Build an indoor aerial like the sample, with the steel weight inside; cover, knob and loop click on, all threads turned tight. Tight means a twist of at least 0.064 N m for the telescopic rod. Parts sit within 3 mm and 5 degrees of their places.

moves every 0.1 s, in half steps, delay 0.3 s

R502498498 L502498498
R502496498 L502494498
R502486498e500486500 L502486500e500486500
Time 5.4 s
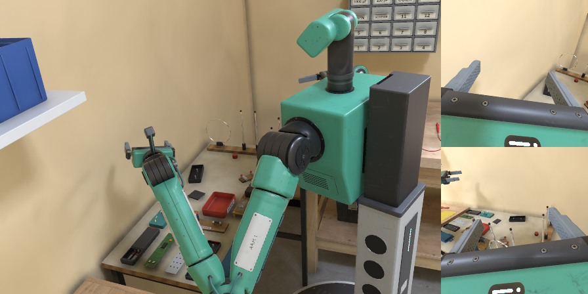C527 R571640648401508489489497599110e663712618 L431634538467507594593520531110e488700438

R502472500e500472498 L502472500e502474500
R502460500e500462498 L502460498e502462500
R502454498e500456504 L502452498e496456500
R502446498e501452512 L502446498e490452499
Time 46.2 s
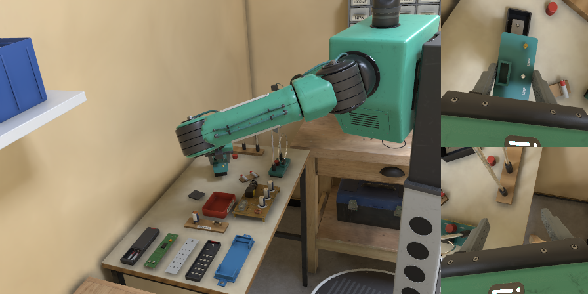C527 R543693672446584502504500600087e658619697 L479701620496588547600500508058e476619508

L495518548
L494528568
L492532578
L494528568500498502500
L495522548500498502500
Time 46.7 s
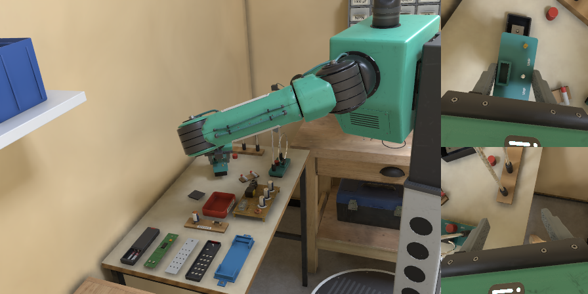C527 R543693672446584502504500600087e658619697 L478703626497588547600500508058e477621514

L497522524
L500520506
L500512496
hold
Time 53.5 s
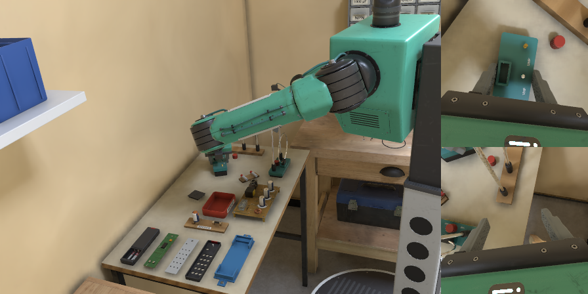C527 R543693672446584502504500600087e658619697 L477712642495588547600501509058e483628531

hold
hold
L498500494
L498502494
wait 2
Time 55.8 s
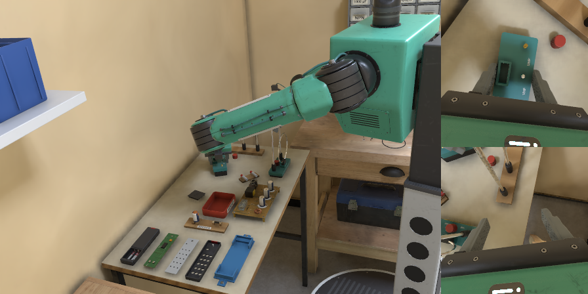C527 R543693672446584502504500600087e657619697 L476712642495588547600501509058e483628530

hold
L498506494
L496506494
L496506496
hold
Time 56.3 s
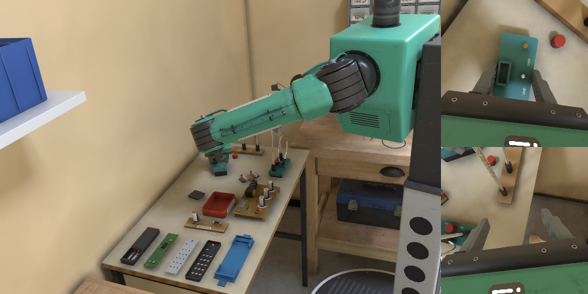C527 R544693672446584502504500600087e658619697 L476712642495588547600501509058e483628530

L498506498
L498506500
L500506500
L504504500
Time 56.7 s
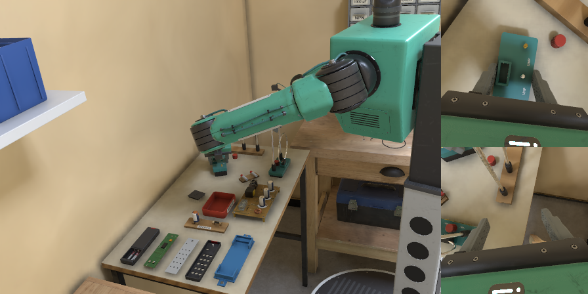C527 R544693672446584502504500600087e658619697 L476712641495588547600500509058e483628530

L506506498
hold
L508504496
L510504495
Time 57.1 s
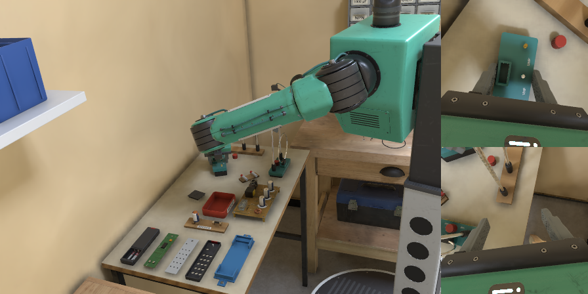C527 R543693672446584502504500600087e657619697 L476712642495588547600501509058e483628531

L508506492
L502504494
L500504498
L500504498502502500500
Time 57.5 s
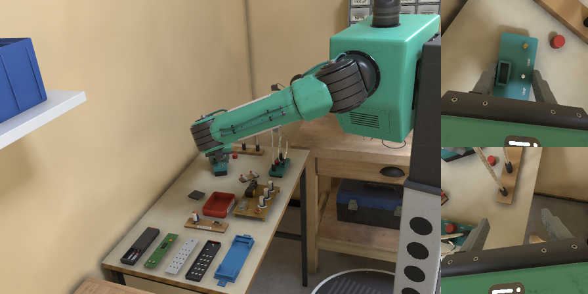C527 R543693672446584502504500600087e657619697 L477713642495588547600501509058e483628531

L500504498
L500506498
L500506496498500500500
L500506496496500500500
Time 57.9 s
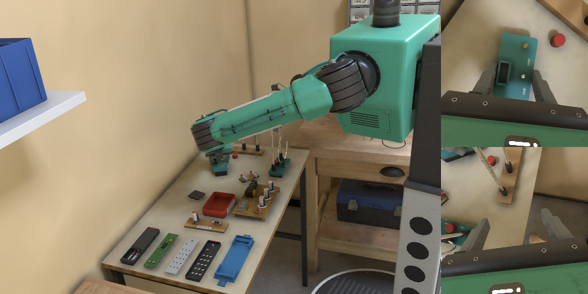C527 R544693672446584502504500600087e658619697 L477713642495589546600501509058e483628531

L500506496496500502500
L500506494496500502500
L500506494496500500500
L500508494494500500500
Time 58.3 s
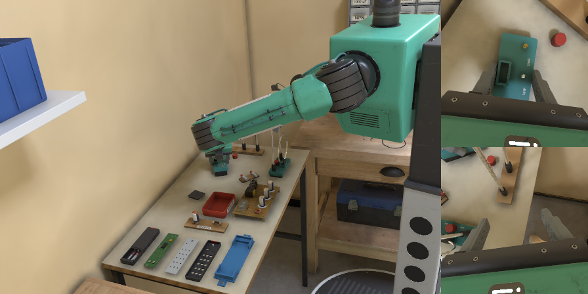C527 R543693672446584502504500600087e658619697 L477714642496590544600501509058e483628532

hold
L500498498500500500500
hold
hold
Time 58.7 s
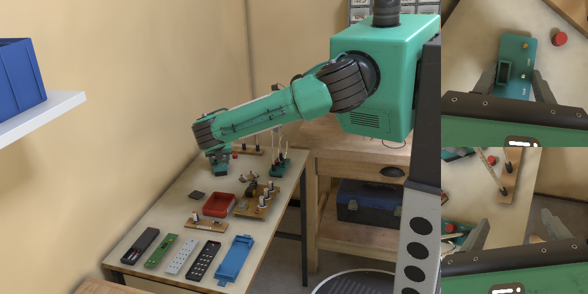C527 R544693672446584502504500600087e658619697 L477714642496590543600501509058e484628533

hold
hold
L500500498502500500500
L502502498508500500500
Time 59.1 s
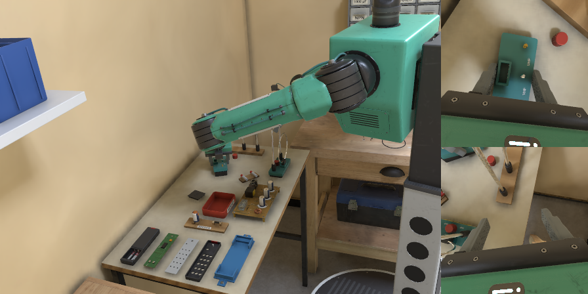C527 R543693672446584502504500600087e658619697 L477714642496591542600501509058e484628533

L502506500512500501500
L502512498
L500514498
L500520498
L500522498
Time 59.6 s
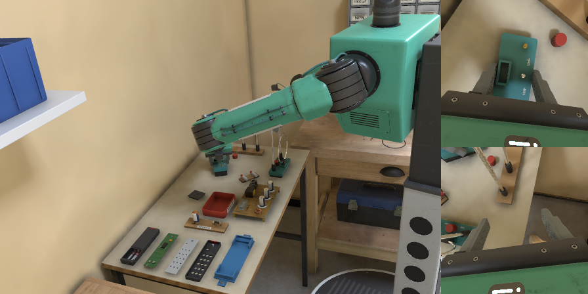C527 R544693672446584502504500600087e658619697 L477714642495589545600501509058e484629532

L500526498
L502530498
L500500498
hold
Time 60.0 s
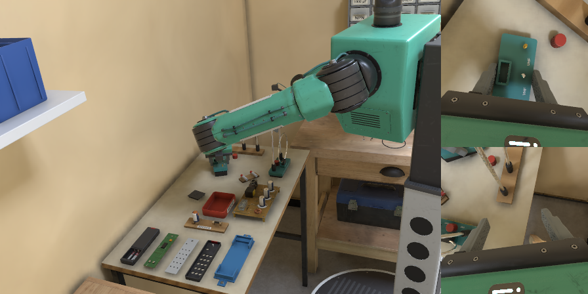C527 R544693672446584502504500600087e657619697 L477714642495588547600501509058e484629531

hold
hold
hold
hold
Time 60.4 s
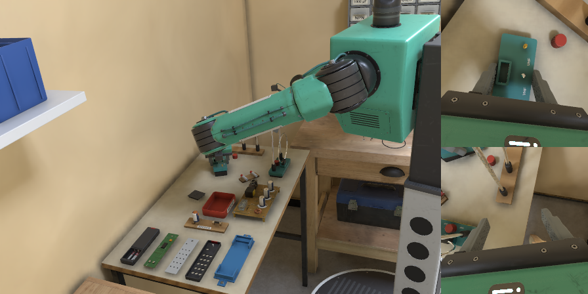C527 R543693672446584502504500600087e657619697 L477714642496588547600500509058e484629531

L502498496
L502496496
L502494496
hold
hold
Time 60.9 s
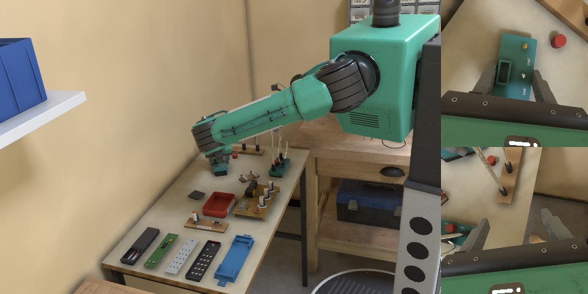C527 R543693672446584502504500600087e658619697 L477714642495588547600501509058e484629531

hold
L500500498
L500504498500500502500
L502508498
L502510498
